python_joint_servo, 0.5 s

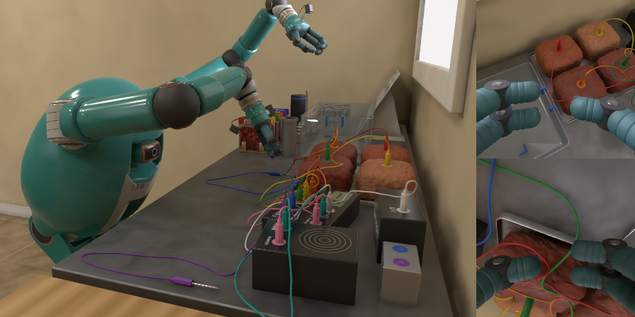R joints 125 40 -69 103 71 -100 -26, 551 4 81, 49 -7 -87, -31 92 -25, 22, tips 0 -20 129, 12 20 130, -12 19 131. L joints 139 91 -65 88 -74 79 -83, 596 293 349, 66 -35 -66, -48 -88 0, 22, tips 0 20 130, 12 -20 131, -12 -19 130. Torso joints 345. Base. Camera 803 -980 346, -34 91 -26, 94 34 -1
right.servo_j([2.185, 0.703, -1.207, 1.789, 1.243, -1.745, -0.445])
right.gripper.move(0.022)
right.move_thumb(0.000, -0.020, 0.129)
right.move_index(0.012, 0.020, 0.130)
right.move_middle(-0.012, 0.019, 0.131)
left.servo_j([2.433, 1.593, -1.139, 1.534, -1.293, 1.374, -1.451])
left.gripper.move(0.022)
left.move_thumb(0.000, 0.020, 0.130)
left.move_index(0.012, -0.020, 0.131)
left.move_middle(-0.012, -0.019, 0.130)
torso.move(0.345)
base.move(0.000, 0.000, 0.000)

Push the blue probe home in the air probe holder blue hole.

right.servo_j([2.125, 0.536, -1.131, 1.565, 1.384, -1.710, -0.097])
right.move_thumb(0.000, -0.021, 0.130)
right.move_index(0.012, 0.019, 0.130)
left.servo_j([2.431, 1.594, -1.139, 1.536, -1.293, 1.372, -1.451])
left.move_index(0.012, -0.020, 0.130)
